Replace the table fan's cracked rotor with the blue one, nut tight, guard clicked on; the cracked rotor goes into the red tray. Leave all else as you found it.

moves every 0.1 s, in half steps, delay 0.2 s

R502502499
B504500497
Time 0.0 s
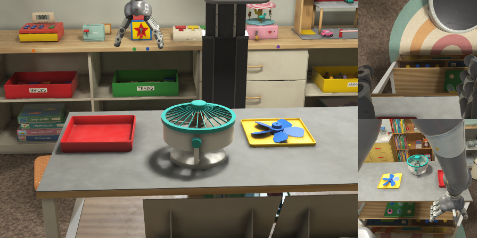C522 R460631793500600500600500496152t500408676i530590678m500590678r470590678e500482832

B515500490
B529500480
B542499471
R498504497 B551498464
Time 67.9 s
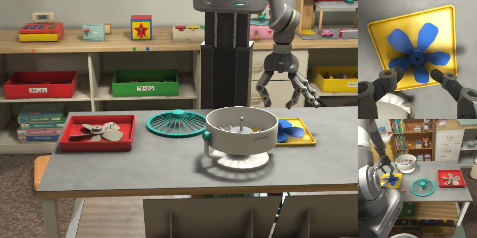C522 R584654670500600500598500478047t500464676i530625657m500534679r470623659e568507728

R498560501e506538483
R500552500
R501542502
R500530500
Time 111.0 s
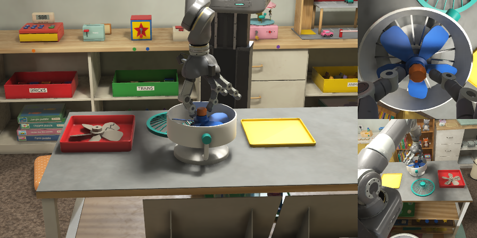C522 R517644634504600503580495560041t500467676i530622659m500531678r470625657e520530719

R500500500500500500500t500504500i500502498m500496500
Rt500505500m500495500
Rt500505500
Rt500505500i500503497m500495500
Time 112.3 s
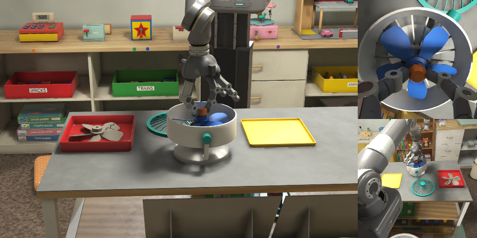C522 R517644634504600503580495559026t500475675i530616664m500524678r470618663e520531719

R500500500500574500500i500492505r500492505
R500502500500594500500i500492505r500492505e522476501
R500502500500600500500i500492505r500493504
R500502500500600500500r500492504
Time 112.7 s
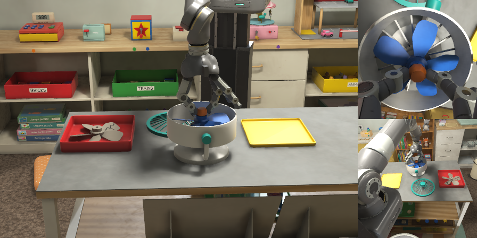C522 R517644634505600502596494527025t500475675i530607670m500524678r470609669e521529719

R500502500500602500500
R500502500500602500500r500494503
R500502500500600500500r500495502
R500502500501600502500
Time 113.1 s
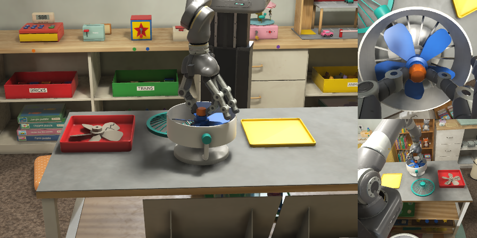C522 R517644634505600497582494443025t500475675i530600675m500523678r470599674e526525719

R499502498501602502500
R499502498500602500500
R499502498500600500500
R499502498500600500500
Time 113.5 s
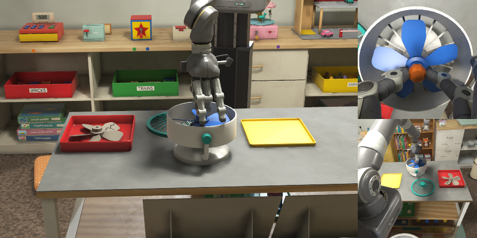C522 R517644634501600495518495402025t500474676i530600675m500523678r470595676e534523718

R500502500500602500500
R498502501500602500500
R497502499501600502500
R500502500501600502500
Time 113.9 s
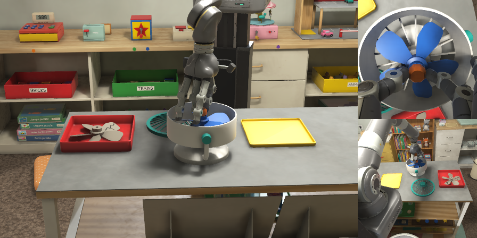C522 R517644634498600496443495418025t500474676i530600675m500523678r470595676e542524717

R498502501500602500500
R498502501500602500500
R498502501500600500500
R498502501500600500500
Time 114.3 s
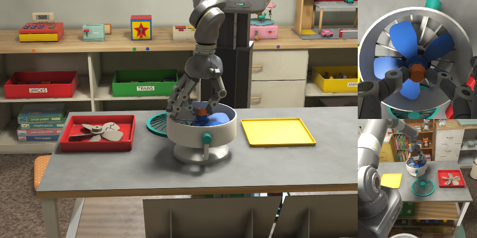C522 R517644634495600499402495482025t500474676i530600675m500523678r470595676e550528716

R498502501501600502500
R498502501501600502500e520530495
R498502501500602500500
R500502500500602500500
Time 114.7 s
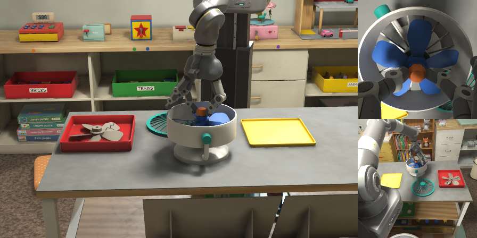C522 R517644634495600503412495548025t500474676i530600675m500523678r470595676e554534715

R498502501500600500500
R498502501500598500500
R500502500500582500500
R500502500500562500500
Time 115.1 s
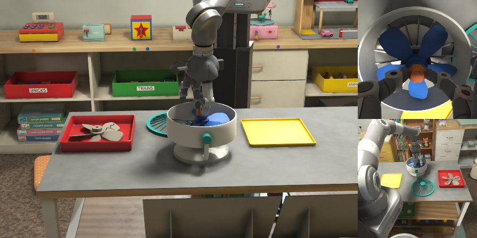C522 R517644634499600505481495598025t500474676i530600675m500523678r470595676e557540714

R500502500500534500500
hold
hold
Rt500510497m500485495
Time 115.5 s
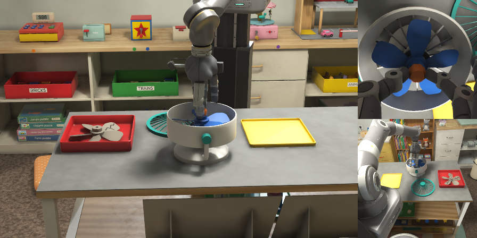C522 R517644634501600505519495598025t500474676i530600675m500523678r470595676e557543713

Rt500503499m500495499
Rt500499500m500501500
Rt500498500m500502500
Rt500497500m500503500
Rt500496500m500503500
Rt500494500i500512493m500506500r500514493
Rt500496500i500518488r500517491
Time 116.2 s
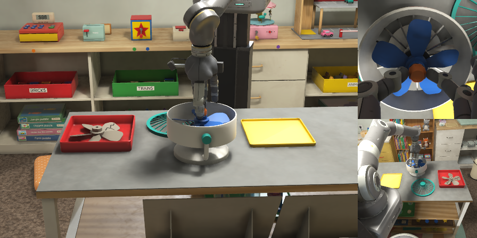C522 R517644634501600505519495598031t500472676i530600675m500526678r470595676e557543713

Ri500517488m500503500r500516490
Rt500499500i500513490r500516489
R500502500500496500500i500509493r500513490
R500502500500476500500r500509493
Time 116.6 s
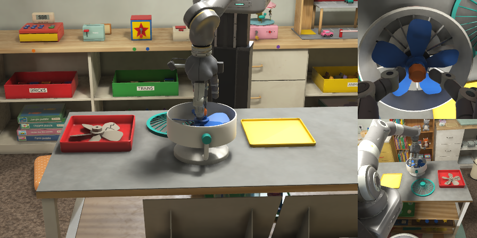C522 R517644634501600505519494598041t500467676i530615665m500531678r470610668e557543713

R500502500500450500500i500502498r500503497
R500502500500424500500i500502498r500504496
R500502500500406500500
R500502500500400500500i500503497r500504496
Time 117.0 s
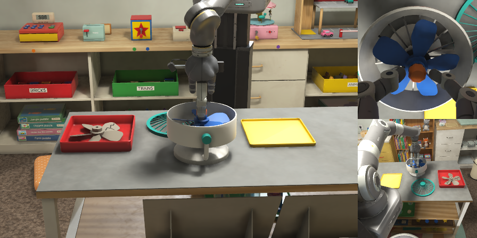C522 R517644634500600506500494600041t500467676i530623659m500531678r470622660e557542714

R498500501500398500500
R499502503500398500500
R501500502500400500500i500504496e497468507
R501502502500400500500
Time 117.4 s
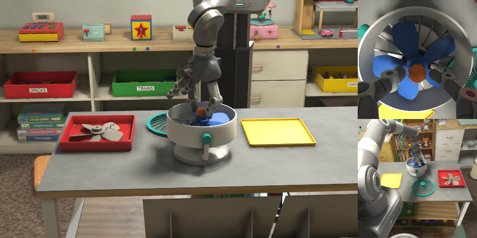C522 R517644634496600504431494572041t500467676i530622659m500531678r470621660e555537714

R500502500500398500500
R498502501500398500500
R498500501500400500500
R500500500500400500500
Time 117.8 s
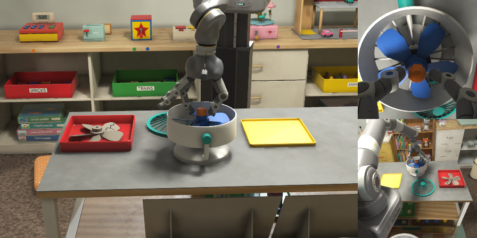C522 R517644634494600500400494502041t500467676i530622659m500531678r470621660e553531715

R501502502500398500500
R498502501500400500500
R498502501502400499500
R500502500502398499500
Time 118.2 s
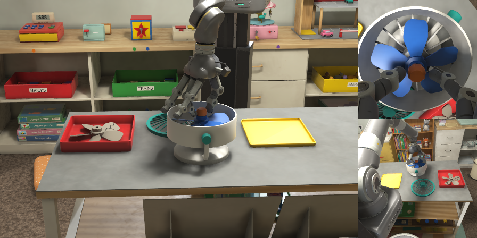C522 R517644634496600496428494431041t500467676i530622659m500531678r470621660e546525717

R498502501500398500500
R498502501499400498500
R498500501500400500500
R497502499500400500500
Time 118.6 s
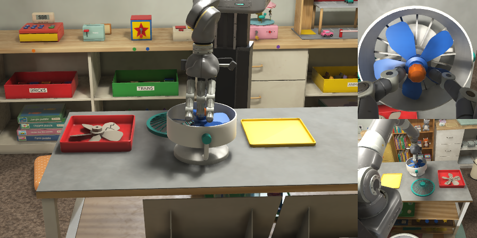C522 R517644634499600495499495400041t500467676i530622659m500531678r470621660e537523718

R499502498500400500500
R500502500502398499500e476510503
R500502500502398499500
R500504500500400500500
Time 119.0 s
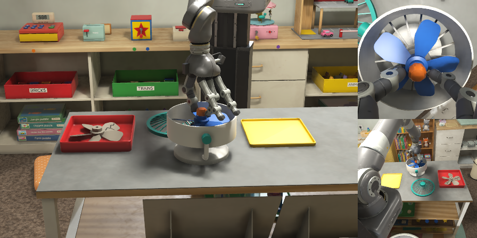C522 R517644634503600496569495428041t500467676i530622659m500531678r470621660e528523719

R499502498500402500500
R500502500500418500500
R500502500500438500500
R500502500500466500500
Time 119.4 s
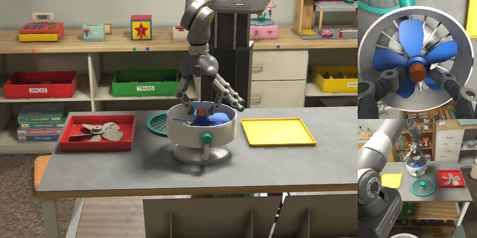C522 R517644634505600500600495498041t500467676i530622659m500531678r470621660e523527719

R500502500500490500500
hold
hold
Rt500505500i500503497m500494500r500503497
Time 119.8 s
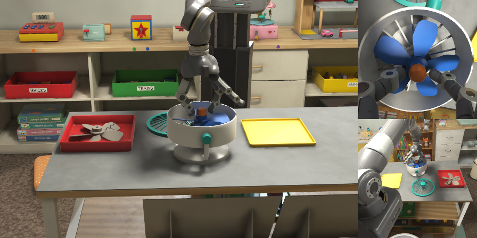C522 R517644634505600501596495527041t500467676i530622659m500531678r470621660e522529719

hold
Rt500505500m500494500
Rt500505500i500503497m500494500r500504496
Rt500505500m500499500
Rt500502500
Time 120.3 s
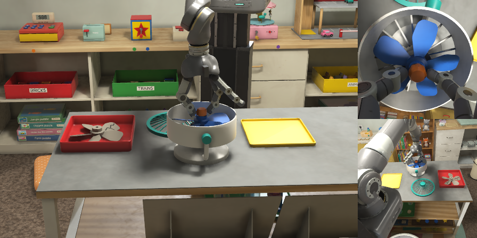C522 R517644634505600501596495527032t500471676i530621660m500526679r470620661e522529719

Rt500505499i500503497m500490497r500504497
Rt500509497i500499500m500482494r500500499
Rt500513495i500495504m500476491r500495504
Ri500494505m500478491r500492506
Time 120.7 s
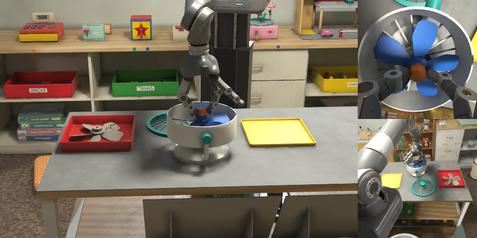C522 R517644634505600501596495527028t500474676i530620661m500525679r470621660e522529719

R500502500500514500500t500514495i500495504m500477491r500492506
R500500500500538500500i500496502r500492506
R500500500500564500500i500497502m500478492r500492505
R500502500500586500500i500497502r500492505
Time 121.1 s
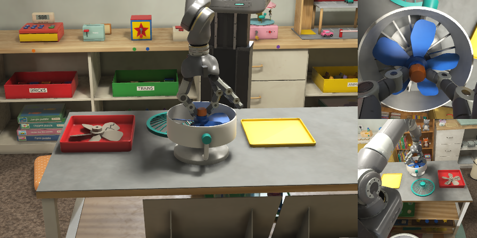C522 R517644634505600501598495519026t500474676i530612668m500523678r470613666e522529719

R500502500500598500500i500494503r500493504
R500502500500602500500i500496502r500493504
R500500500500602500500i500496502r500494503
R500500500500602500500i500495503r500495502
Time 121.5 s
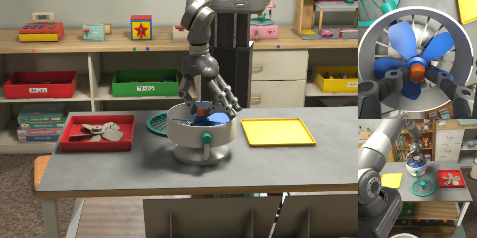C522 R517644634505600498588495454026t500474676i530605672m500523678r470604672e525526719

R500502500500602500500
R500502500500602500500i500496502r500496502
R500502500500602500500
R500502500501602502500
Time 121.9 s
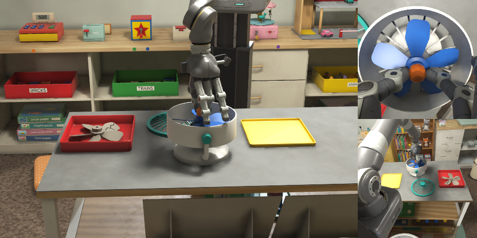C522 R517644634502600495529495404026t500474676i530600674m500523678r470598675e532523719

R499502498501602502500i500498501
R499502498500602500500
R500502500498602501500
R500502500498602501500
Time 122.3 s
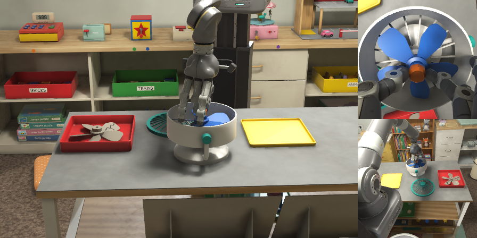C522 R517644634498600496452495412026t500474676i530598675m500523678r470595676e541524717

R498502501500600500500e541520494
R497502499500600500500
R499502498501602502500
R500502500500602500500
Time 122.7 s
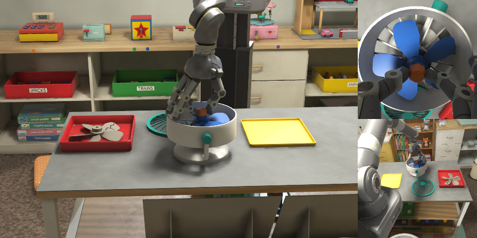C522 R517644634495600498404495472026t500474676i530597676m500523678r470595677e550528716

R498502501500602500500
R498502501500602500500
R497502499500602500500
R499502498500600500500
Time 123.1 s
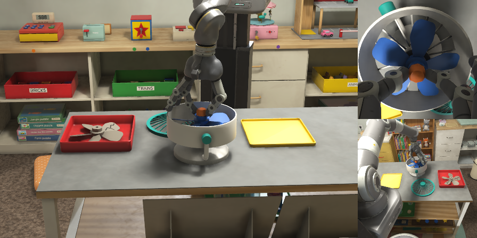C522 R517644634496600503413495549025t500474676i530597676m500523678r470595677e555534715

R500502500500600500500
R500502500500602500500
R500502500500592500500
R500502500500574500500
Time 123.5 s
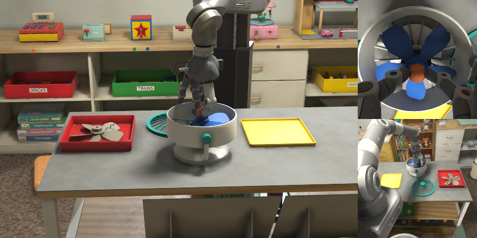C522 R517644634499600505473495596026t500474676i530597676m500523678r470595677e557540714

R502502499500550500500
R502502499500522500500
R500500500
hold
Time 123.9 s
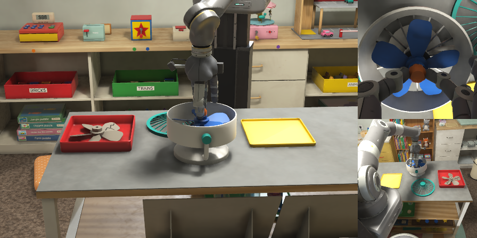C522 R517645634501600505521495598024t500475675i530597676m500523678r470595677e558543713

hold
hold
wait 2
R500498500
hold
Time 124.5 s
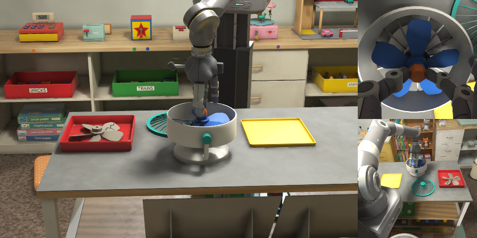C522 R517645634501600505521495598024t500475675i530597676m500523678r470595677e557543713

hold
Rt500506498m500489497
Rt500501500m500499500
Rt500498500m500501500
Rt500497500m500502500
Rt500496499m500503499
Rt500492500i500508496m500508499r500508496
Rt500485500i500516491m500515499r500517491
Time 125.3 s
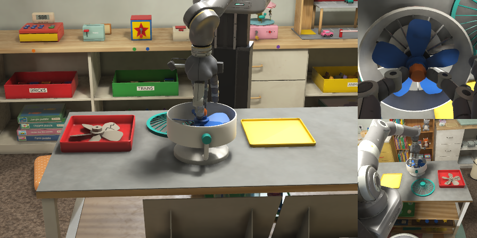C522 R517644634501600505521495598029t500473676i530597676m500525679r470595677e557543713

Ri500520487r500517490
Ri500515489m500508500r500515490
Ri500509492r500512491
Ri500509492r500511491
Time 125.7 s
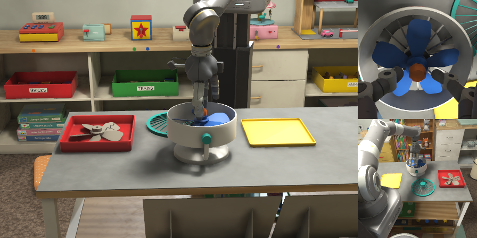C522 R517644634501600505521495598054t500461676i530612667m500538678r470609669e557543713

Ri500509492
R500490500i500507494r500504496
R500470500i500503497
R494454517500492500500i500505496
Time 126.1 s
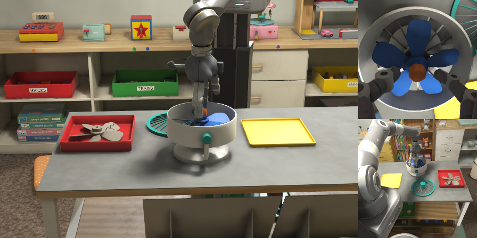C522 R517644634501600505521495598060t500457675i530619662m500541678r470623659e557543713

R484452547500480500500
R478462572498468501500i500505496
R475482590498458501500i500504496
R473498598500448500500i500502498e520420533
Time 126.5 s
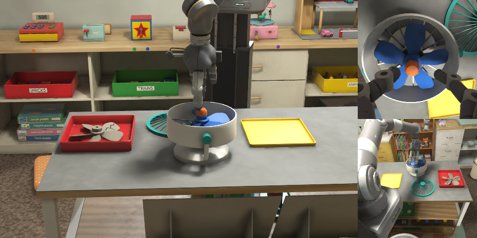C522 R515635638501600505514495599060t500457675i530622660m500541678r470624657e561533716

R471502599500442500500
R471504599500440500500
R471506599500440500500
R471514599500440500500
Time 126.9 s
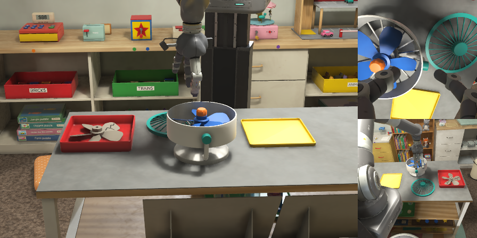C522 R509633659500600502476498597060t500457675i530625657m500541678r470624657e564515723

R472524596500442500500
R474538585499448498500
R478554572501454497500
R483558550502464499500
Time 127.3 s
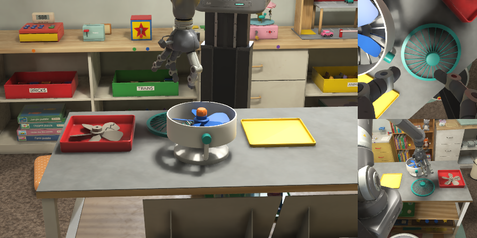C522 R504635678499600501439499579060t500457675i530625657m500541678r470624657e557500729

R493550523500478500500
R498534508500488500500
hold
R500504500
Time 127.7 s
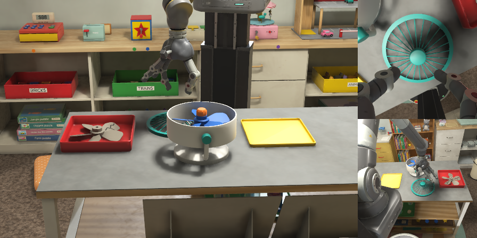C522 R500647692500600500416500555060t500457675i530625657m500541678r470624657e546500729

hold
hold
hold
hold
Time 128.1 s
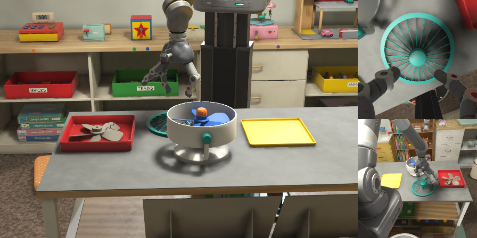C522 R499648692500600500415500553060t500457675i530625657m500541678r470624657e546501728

R500504500
hold
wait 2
R500522500
R499544498
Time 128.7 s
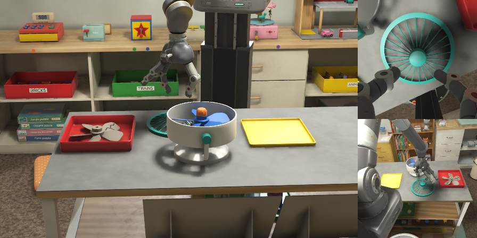C522 R499649692500600500416500554060t500457675i530625657m500541678r470624657e546501728

R498560497
R499564498
R500558500
R500548500
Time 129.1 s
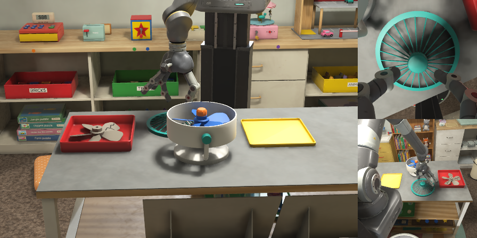C522 R499657692500600501416500554060t500457675i530625657m500541678r470624657e543507725

R500534500
R499524503
R500512500
R500504500
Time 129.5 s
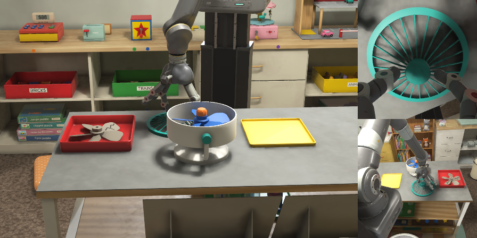C522 R499668692500600500416500554060t500457675i530625657m500541678r470624657e540514721

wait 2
Rt500504500m500496500
Rt500505500m500495500
Rm500495500
Rt500505500m500495500
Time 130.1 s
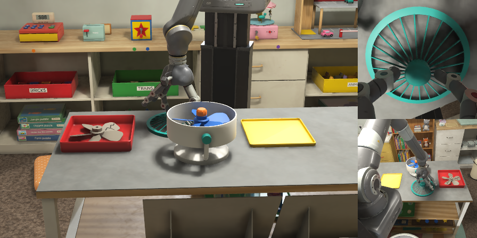C522 R499668692500600500416500554059t500458676i530625657m500540678r470624657e540515721

Rt500504500m500495500
Rt500504500m500495500
Rt500504500m500495500
Rt500504500m500495500
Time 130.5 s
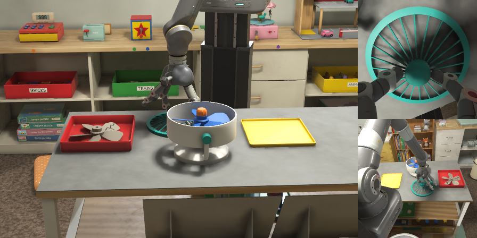C522 R499668692500600500416500554049t500463676i530625657m500535678r470624657e540515721

Rt500502500i500499501m500495499
Rt500508498i500494505m500486496r500496504
Rt500514496i500493506m500478492r500493506
Rt500515496i500493506m500477492r500493506
Rt500516495i500492506m500476492r500492506
